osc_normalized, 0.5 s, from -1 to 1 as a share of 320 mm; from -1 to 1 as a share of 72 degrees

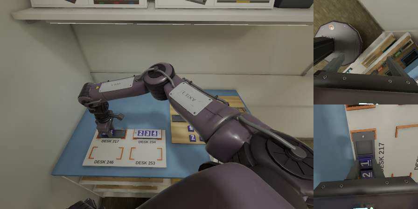R 569 -49 37, 0 0 -100, -81 58 0, 32. L 240 122 30, 7 9 -99, 99 7 7, 110. Base. Head -34 46. Camera 121 -45 641, 57 -39 -72, -57 -82 0

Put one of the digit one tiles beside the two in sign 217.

[0.000, 0.001, -0.009, 0.005, -0.002, 0.000, 0.15, 0.000, 0.000, 0.000, 0.000, 0.000, 0.000, -1.00, 0.000, 0.000, 0.000, 0.000, 0.000]
